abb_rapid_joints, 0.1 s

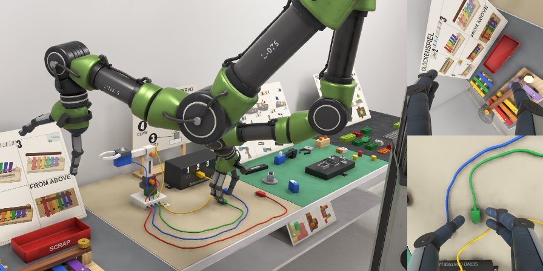R joints 8 -4 80 -39 -88 -67, 392 -337 37, 4 -2 -100, 41 91 0, 37, tips 0 -27 146, 12 27 147, -12 27 147. L joints -7 32 76 5 -112 8, 715 130 300, 57 -7 -82, -82 -2 -57, 126, tips 0 75 145, 12 -74 147, -12 -74 147. Torso joints 816. Base. Camera 77 1032 706, 26 -91 -32, -95 -29 5
T_ROB_R: MoveAbsJ [8.2,-4.2,80.4,-38.9,-87.6,-67.3], vmax, fine, tool0;
T_ROB_R: g_MoveTo 36.8;
T_ROB_R: Set_thumb [0.0,-27.4,145.6];
T_ROB_R: Set_index [11.5,26.6,147.1];
T_ROB_R: Set_middle [-11.5,26.6,147.0];
T_ROB_L: MoveAbsJ [-7.3,31.8,75.7,5.0,-111.9,7.6], vmax, fine, tool0;
T_ROB_L: g_MoveTo 126.1;
T_ROB_L: Set_thumb [0.0,75.2,145.4];
T_ROB_L: Set_index [11.5,-74.1,146.5];
T_ROB_L: Set_middle [-11.5,-74.1,146.5];
Set_torso [816.1];
Set_base [0.0,0.0,0.0];

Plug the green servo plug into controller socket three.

T_ROB_R: MoveAbsJ [8.2,-2.7,76.1,-38.6,-86.5,-64.1], vmax, fine, tool0;
T_ROB_R: g_MoveTo 27.9;
T_ROB_R: Set_thumb [0.0,-22.4,145.6];
T_ROB_R: Set_index [11.5,20.6,147.1];
T_ROB_R: Set_middle [-11.5,20.6,147.0];
Set_base [-0.1,0.1,0.0];
